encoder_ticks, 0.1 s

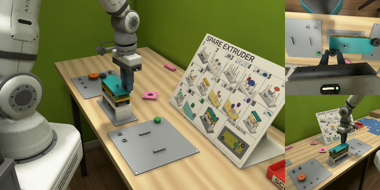R joints 34 14 131 0 34 -169, 372 -213 126, 0 0 -100, 72 70 0, 24. Torso joints 489. Base. Camera -485 -404 568, 87 14 -48, 16 -99 0
2440,2209,3540,2050,2440,127,24,489,0,0,2048

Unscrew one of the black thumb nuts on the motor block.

2440,2210,3540,2050,2440,127,39,489,0,0,2048
